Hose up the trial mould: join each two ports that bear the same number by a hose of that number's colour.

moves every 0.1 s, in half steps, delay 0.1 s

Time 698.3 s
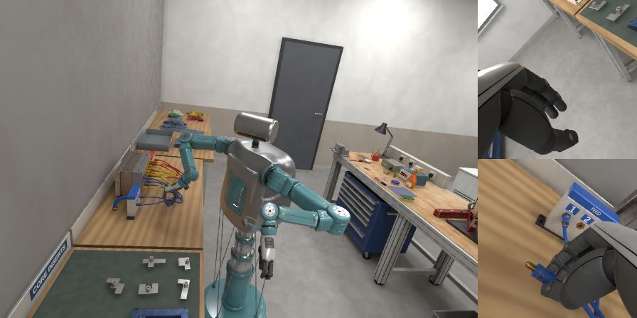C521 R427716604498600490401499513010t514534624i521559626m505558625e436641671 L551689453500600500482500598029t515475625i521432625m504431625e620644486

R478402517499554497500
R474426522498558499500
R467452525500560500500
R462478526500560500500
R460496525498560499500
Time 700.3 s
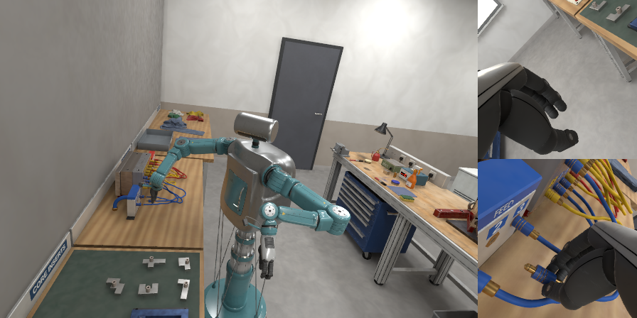C521 R399728616489599495487504599009t513534624i521559626m505558625e433651653 L551689453500600500482500598029t515475625i521432625m504431625e620644486

hold
R481500496499506502500
R463500492501510503500
R453500489501512503500
R457498491499512502500
R466498494499508502500
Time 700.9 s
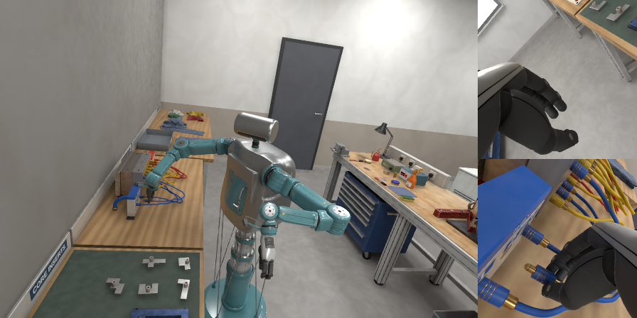C521 R392728615487599496494503600009t513534624i521559626m505558625e433652647 L551689453500600500482500598029t515475625i521432625m504431625e620644486

R476500498
R480500498502502501500
R481498496
R482498494499504502500
R481498493499506502500
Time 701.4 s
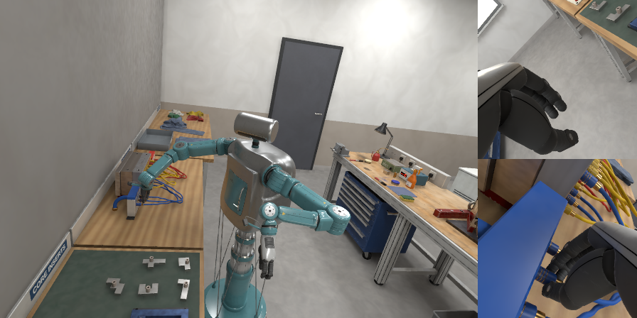C521 R386728614487599497497503600009t512534623i521559626m505559625e433653643 L551689453500600500482500598029t515475625i521432625m504431625e620644486

R482498494499504502500
R489498496
hold
hold
Rt508535483i499474488m500486493
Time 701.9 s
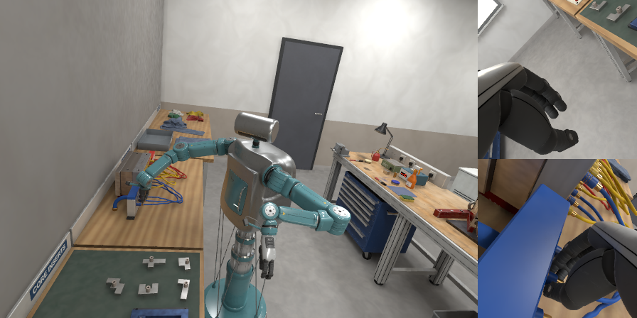C521 R385728614487599497500503600009t511535623i521559626m505559626e433653641 L551689454500600500482500598029t515475625i521432625m504431625e620644486

Rt506519493i499487494m499495496
Rt504499500i500502499m499504499
Rt504492501i501507500m499507500
Rt505491501i502507500m500507500
Rt503491501i501506500m500506500
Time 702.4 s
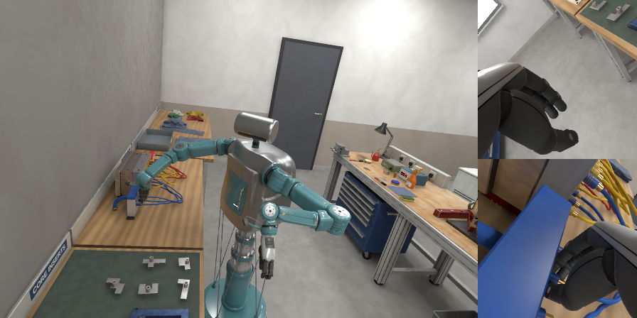C521 R384728613486599496500504600018t514531624i520564626m504565625e433653641 L551689453500600500482500598029t515475625i521432625m504431625e620644486

Rt501497501i501502500
Rt499500500m501500500
R505500503500496500500i500499500m500498500
R513502505500488500500
R521504508500482500500
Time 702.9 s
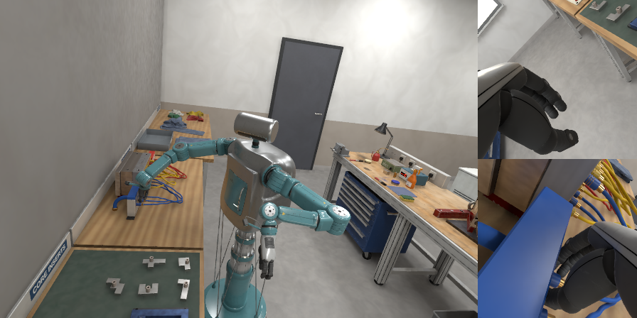C521 R384728614486599496498504600026t515527624i522568626m504568625e433653643 L551689453500600501482500598029t515475625i521432625m504431625e620644486

R525504508501482498500
R521502508501486498500
hold
hold
R500500500
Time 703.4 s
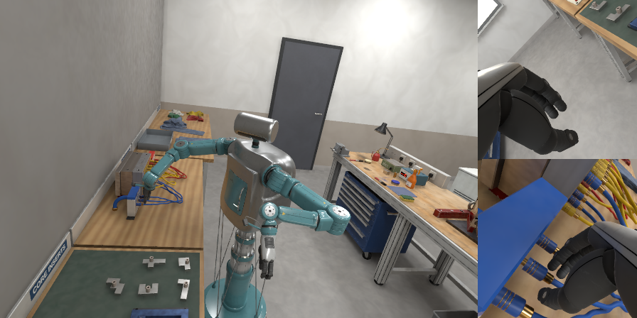C521 R389729615487599495486503599025t515527624i521567625m504567625e433652649 L551689453500600500482500598029t515475625i521432625m504431625e620644486

Rt500504500i500495500m500495500
hold
Rt500504500i500494500
Rt500504500i500494500m500495500
Rt500504500i500494500m500495500
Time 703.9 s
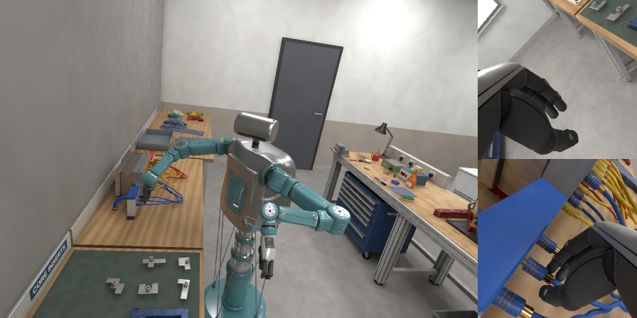C521 R389729615488599495486503599015t515531624i521561626m504561625e433652648 L551689453500600500482500598029t515475625i521432625m504431625e620644486

Rt500504500i500494500m500495500
Rt500504500i500497500m500495500
Rt500499500i500499499m500495500
Rm500495500
Rm500494499
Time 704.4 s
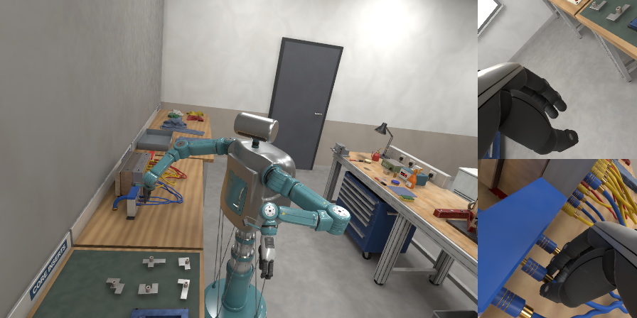C521 R389729615488599495486503599009t515532625i522558625m504555626e433652649 L551689453500600500482500598029t515475625i521432625m504431625e620644486

Rm500493499
hold
Rt500503499m501498499
Rt502520494i499490496m501493496
Rt504535485i498480491m501488493
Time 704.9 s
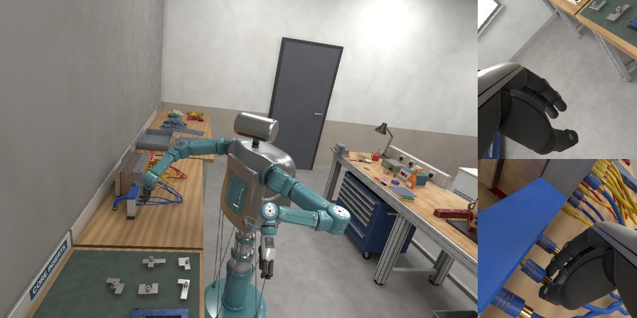C521 R389729615488599495486503599008t515532624i521556625m504553626e433652649 L551689453500600500482500598029t515475625i521432625m504431625e620644486

Rt506545475i498474486m501483490
hold
Ri498475486
Ri498474486m501482490
hold
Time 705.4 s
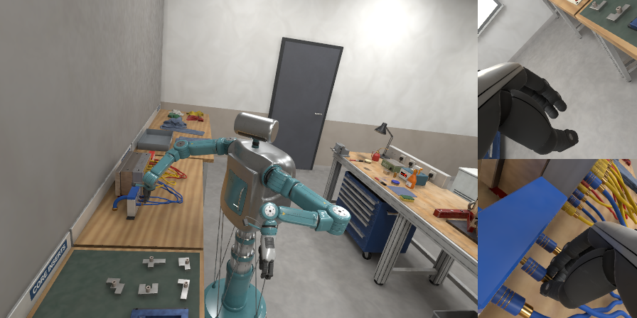C521 R389729615488599495486503599005t516534624i522555624m505553626e433652649 L551689453500600500482500598029t515475625i521432625m504431625e620644486

Rt506543476
R497500501499500497500
R495498501501500491500t506544475i497473485m502481490
R490496501502500489500
R487494499
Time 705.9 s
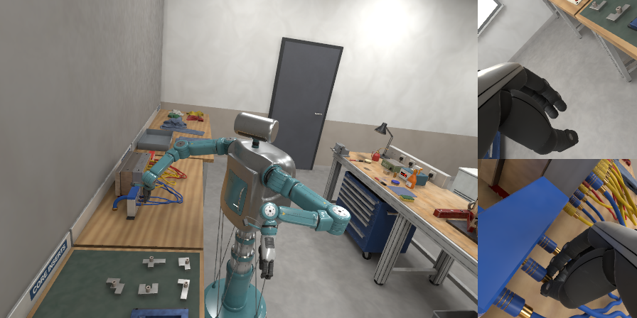C521 R389729615493600495486504599004t515534624i522555624m503553626e433652647 L551689453500600500482500598029t515475625i521432625m504431625e620644486

R480494498
R476494498498502503500
R473494496499502506500e499490490
R468494495
R471494497499500506500
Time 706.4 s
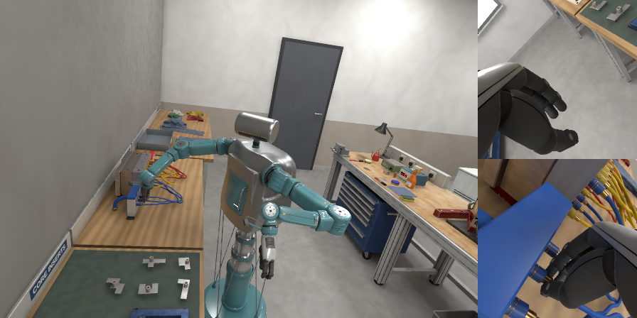C521 R387728615494600496486503599005t515534624i521554624m503553626e433651645 L551689454500600500482500598029t515475625i521432625m504431625e620644486

R471492497
R482496499498500503500
R498500499500500500500
R506502501501500498500
hold
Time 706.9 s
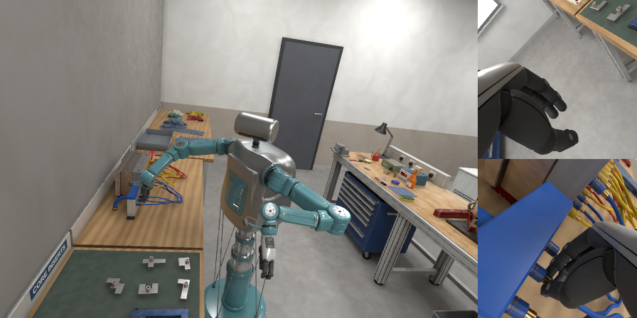C521 R388728615493600495485504599004t515534624i521554624m503553626e433651646 L551689453500600500482500598029t515475625i521432625m504431625e620644486

hold
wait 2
R500500500t506544477i497473486
R500496500t504534484i498482491m501489493
R504474500t502511496i499500498m501504497
R512450503t500493500i499512500m501515499
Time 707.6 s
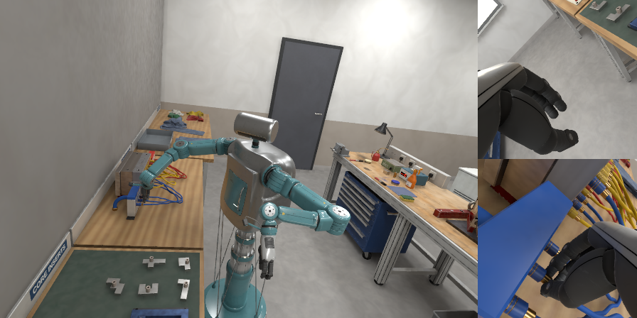C521 R388728615494600496486503599005t514534624i522555625m502553626e432651647 L551689453500600500482500598029t515475625i521432625m504431625e620644486

R527426504502500501500t501490500i499514500m501515499
R540416507i500514502m501512501e497456537
R549408515504496500500t500493501i500506501m500504500e501452547
R556404528505492499500e504448556
R560414556504482498500e515442581
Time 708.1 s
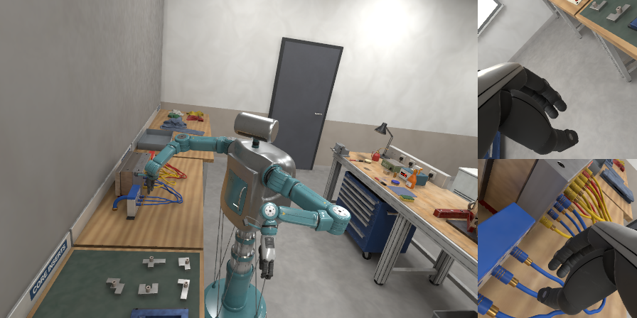C521 R397707617493600497483501599028t515525624i521569625m504569625e432639659 L551689453500600500482500598029t515475625i521432625m504431625e620644486

R558432583503470495500i500499500e532452609
R555454604503462495500e550470629
R552472614503456495500
R551480615503454495500
R551482615503454495500
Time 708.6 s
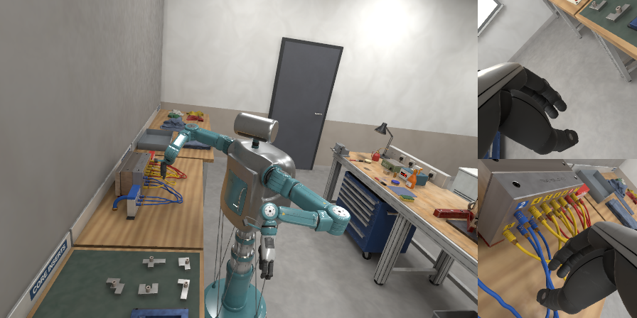C521 R411693641496600498454500589028t515525625i521568625m504568625e448633692 L551689453500600501482499598029t515475625i521432625m504431625e620644486

R551484615503456495500
R545486610503458495500
R531488590504466498500
R517492566504476498500
R507496536503488499500
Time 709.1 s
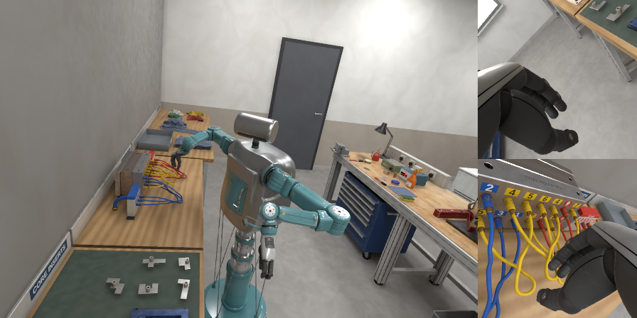C521 R423689668499600499425500566028t515525625i521568625m504568625e482640715 L551689454500600500482499598029t515475625i521432625m504431625e620644486

hold
hold
hold
hold
hold
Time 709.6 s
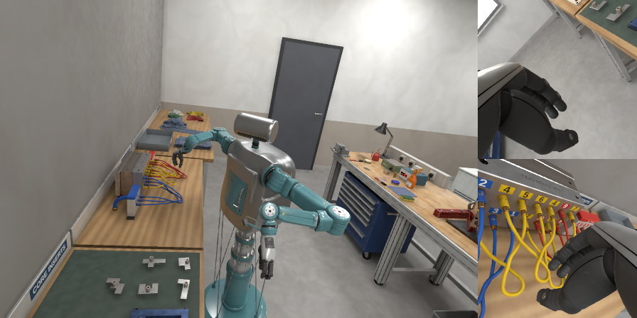C521 R423689671499600500423499564028t515525625i521568625m504568625e484640716 L551689453500600500482500598029t515475625i521432625m504431625e620644486

R501502498
hold
hold
hold
hold
hold
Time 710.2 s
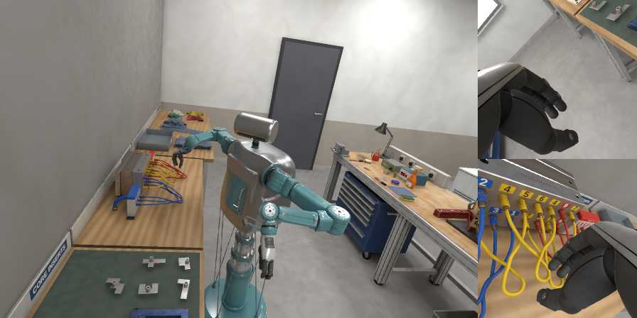C521 R423689671500600500423499564028t515525625i521568625m504568625e484640716 L551689453500600500482500598029t515475625i521432625m504431625e620644486

hold
hold
hold
hold
hold
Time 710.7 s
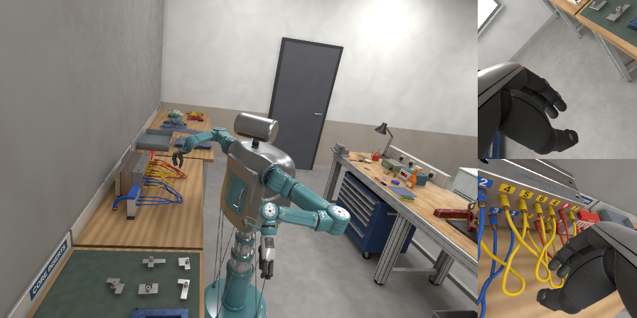C521 R423689671500600500423499564028t515525625i521568625m504568625e484640716 L551689453500600500482500598029t515475625i521432625m504431625e620644486

done
